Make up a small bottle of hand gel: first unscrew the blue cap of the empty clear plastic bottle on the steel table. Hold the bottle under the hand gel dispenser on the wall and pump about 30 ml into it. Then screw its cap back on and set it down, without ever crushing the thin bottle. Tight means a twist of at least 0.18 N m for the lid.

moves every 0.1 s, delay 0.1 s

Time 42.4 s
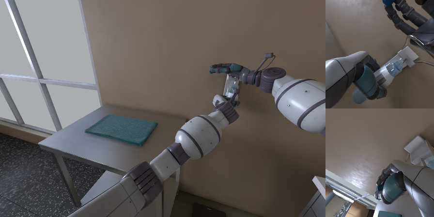C526 R566533436402501520520500598020t522537653i530575653m506580654e621561289 L598580442582522552554496416053t522480653i530408654m506407654e482608328

R500479500
R500484500t502522493i499489496m501489496
R500491500t501516495i499493497m501491497
R500494500
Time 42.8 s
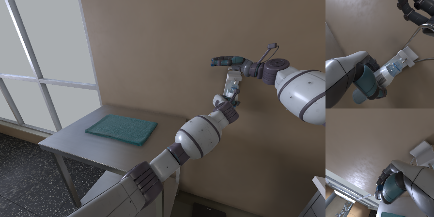C526 R566524436402500519519500598020t522537653i530575653m506580654e620557290 L598580442582522552554496416053t522480653i530408654m506407654e482608328

R500501500
R500511500
R500519500e501510498
R500522501t502518495i499491498e501511498 Lt501481497
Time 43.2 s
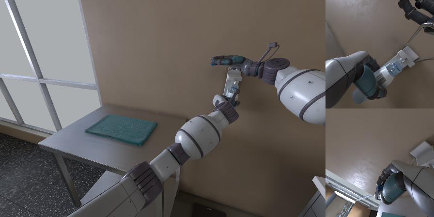C526 R566526436402500520520500598021t522537653i530576653m506580654e621559290 L598580442582522552554496416053t522480653i530408654m506407654e482608328

R500521501t502521494i499489497m500490496
R500519501t503524493i499487496m500489496
R501513500t503525492i499486495
R501510500m501488495
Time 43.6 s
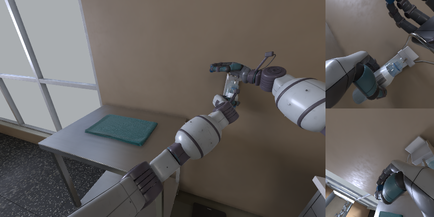C526 R565533436402501520520500598020t522537653i530576654m506580654e621562289 L598580442582522552554496416053t522480653i530408654m506407654e482608328

R501506501t502524492
R501503501
hold
hold
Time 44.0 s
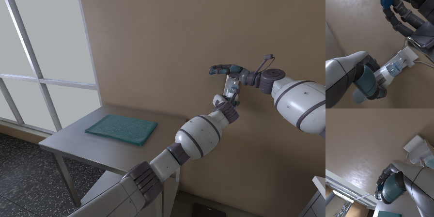C526 R566535436402502520520500598020t522537653i529576654m505580654e621563289 L598580442582522552554496416053t522480653i530408654m506407654e482608329

hold
hold
R501493501
R501483501
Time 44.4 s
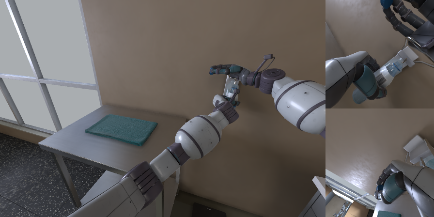C526 R566535436402502520520500598020t522537653i529576654m505580654e621563289 L598580442582522552554496416053t522480653i530408654m506407654e482608329

R501477501
R501478500
R500481500e500489501
R500487500t500518495i500490497m501490497e501491500 Le497498502
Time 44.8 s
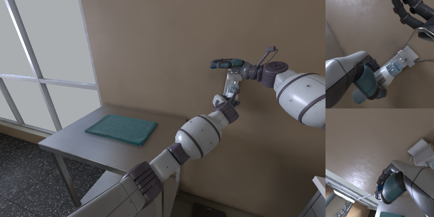C526 R566526436402501519519500598020t522537653i529576654m505580654e620558290 L598580442582522552554496416053t522480653i530408654m506407654e482608328

R500493500t499515496i500492498m501491497
Ri500492497 Lt500482497
R500506500t500516495
R500515500
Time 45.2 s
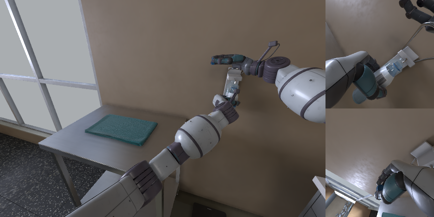C526 R566523436402500519519500598020t521537653i530576654m505580654e620556290 L598580442582522552554496416053t522480653i530408654m506407654e481608329

R500522500
R500523500t501518494i499491497
R501520501t501521494i499490497m501490496
R501515501t502524492i499488496m501489495
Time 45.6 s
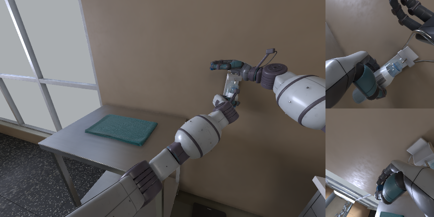C526 R566530436402501520520500598020t521537653i530575653m505580654e621561289 L598580442582522552554496416053t521480653i530408654m506407654e481608329

R500511501t502525492i499487496m501488495
R500508500i499487495
hold
R501503501
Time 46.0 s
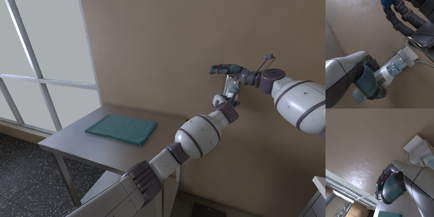C526 R566535436402501520520500598020t521537653i530575653m505580654e621563289 L598580442582522552554496416053t521480653i530408654m506407654e481608329

hold
hold
hold
hold
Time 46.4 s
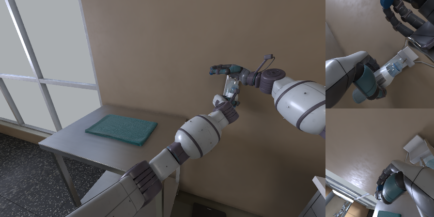C526 R566535436402502520520500598020t521537653i530575653m505580654e621563289 L598580442582522552554496416053t521480653i530408654m506407654e482608329

hold
hold
hold
R501501501
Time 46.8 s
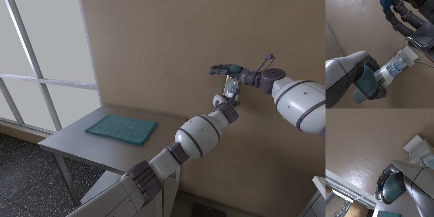C526 R566535436402502520520500598020t521537653i530575653m505580654e621563289 L598580442582522552554496416053t521480653i530408654m506407654e482608329

R501493501
R501483501e500491502 Lt502482498
R500477501e500486502
R500478500
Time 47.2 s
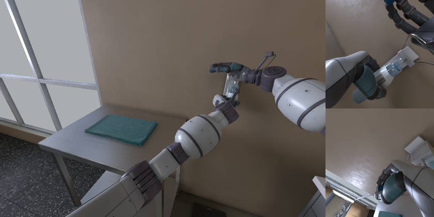C527 R566531436402501520520500598020t521537653i530575653m505580654e621560289 L598580442582522552554496416053t521480653i530408654m506407654e481608329

R500482499
R500487500t501519494i500492497m502490496
R500492500t501516495i500494498m502491496
R500496500
